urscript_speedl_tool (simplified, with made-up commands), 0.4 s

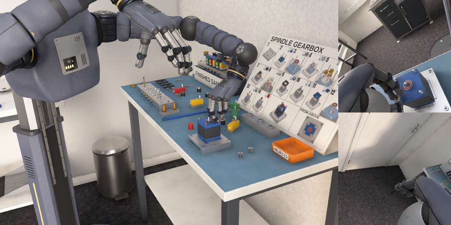R -24 191 730, 0 100 0, 87 0 -49, 96, tips 15 -12 123, 21 106 124, 4 106 125, -13 107 122, -28 104 102. L 141 468 1077, 0 100 1, 81 0 59, 7, tips 14 -36 124, 24 -59 125, 6 -58 124, -10 -40 63, -21 -39 57. Base. Camera 575, -2 38 92, 100 5 0

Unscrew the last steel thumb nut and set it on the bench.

right: speedl(in_tool([0.000, 0.000, 0.000, 0.00, 0.00, 0.00]), a=5)
right: rq_move(0)
right: set_thumb([0.000, 0.000, 0.000])
right: set_index([0.000, 0.000, 0.000])
right: set_middle([0.000, 0.000, 0.000])
right: set_ring([0.000, 0.000, 0.000])
right: set_little([0.000, 0.000, 0.000])
left: speedl(in_tool([0.001, -0.001, 0.001, -0.01, -0.01, -1.79]), a=5)
left: rq_move(255)
left: set_thumb([0.000, 0.000, 0.000])
left: set_index([0.000, 0.000, 0.000])
left: set_middle([0.000, 0.002, -0.002])
left: set_ring([0.000, 0.000, -0.011])
left: set_little([0.002, -0.003, -0.006])
set_base([0.000, 0.000, 0.000])
